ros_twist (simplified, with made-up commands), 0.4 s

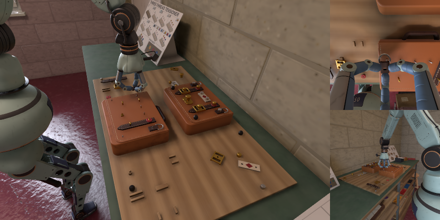R 325 -310 98, 2 -1 -100, -76 -65 -1, 16, tips 0 -18 132, 14 9 133, -12 8 132. Base. Camera 2 -853 503, 52 58 -63, 76 -65 3

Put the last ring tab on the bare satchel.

twist: {linear: {x: 0.000, y: -0.013, z: -0.035}, angular: {x: -0.02, y: 0.00, z: 0.00}}
gripper: {position: 0.001}
thumb: {thumb_x: 0.000, thumb_y: 0.000, thumb_z: 0.000}
index: {index_x: 0.000, index_y: 0.000, index_z: 0.000}
middle: {middle_x: 0.000, middle_y: 0.000, middle_z: 0.000}
cmd_vel: {linear: {x: 0.000, y: 0.000}, angular: {z: 0.000}}
